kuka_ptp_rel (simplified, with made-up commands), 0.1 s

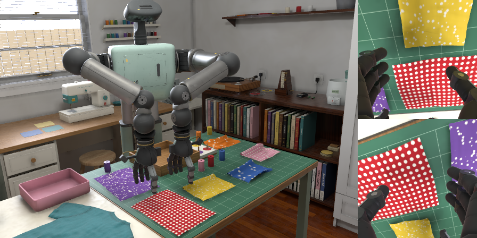R joints 103 14 -126 87 -59 14 -30, 566 -100 80, 0 -1 -100, -98 -21 0, 89, tips 0 -54 145, 23 52 147, 0 53 147, -23 53 147. L joints 93 14 -109 86 -71 5 -3, 540 44 81, 0 -1 -100, 97 24 0, 90, tips 0 54 145, 23 -53 147, 0 -53 147, -23 -53 147. Torso joints 754. Base. Camera 1639 -284 624, -92 27 -27, 29 96 -4

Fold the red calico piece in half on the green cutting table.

R: PTP_REL {A1 -0.21, A2 -0.64, A3 -0.42, A4 -1.88, A5 0.19, A6 0.88, A7 -1.86}
R: GRIP(90.1)
L: PTP_REL {A1 -0.18, A2 -0.47, A3 0.00, A4 -1.47, A5 0.10, A6 0.19, A7 0.00}
L: GRIP(90.6)
